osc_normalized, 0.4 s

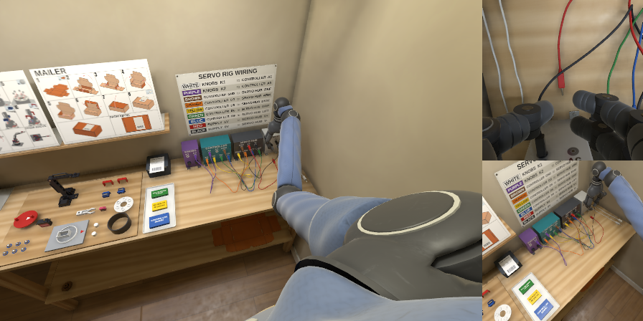R 792 -731 127, 1 0 -100, 47 88 1, 18, tips 0 -21 177, 15 20 178, -15 20 178. Base. Head -34 45. Camera 125 -54 943, 59 -39 -71, -55 -83 0

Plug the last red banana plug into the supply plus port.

[0.013, 0.057, -0.150, -0.002, 0.002, 0.289, 0.76, 0.000, 0.000, 0.000, 0.000, 0.000, 0.000, 0.000, 0.000, 0.000, 0.000, 0.000, 0.000, 0.000, 0.000]
